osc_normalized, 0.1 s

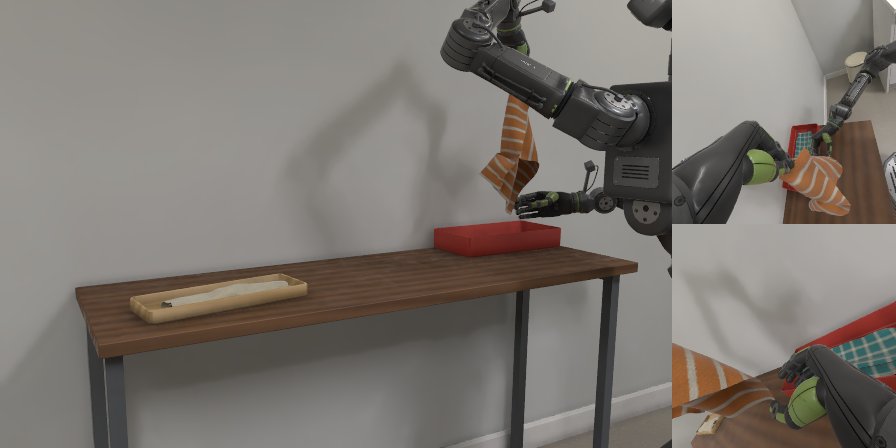R 469 2 153, -4 99 -12, 100 4 -1, 35, tips 15 23 124, 21 71 125, 4 74 125, -13 72 121, -27 74 110. L 415 95 485, -1 0 -100, -54 84 0, 0, tips 11 -46 124, 20 -47 125, 2 -51 127, -12 -47 122, -27 -49 109. Base. Camera -851 1285 376, 88 -45 -16, -46 -89 0

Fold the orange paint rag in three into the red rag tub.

[0.006, 0.030, -0.008, 0.018, 0.000, 0.025, 0.44, 0.000, 0.044, -0.012, 0.000, -0.022, -0.005, 0.000, -0.014, -0.006, 0.000, 0.000, 0.000, 0.000, 0.000, 0.000, 0.000, 0.000, 0.000, 0.000, 0.000, 0.000, 1.00, 0.000, 0.000, 0.000, 0.000, 0.000, 0.000, 0.000, 0.000, 0.000, 0.000, 0.000, 0.000, 0.000, 0.000, 0.000, 0.000, 0.000, 0.000]
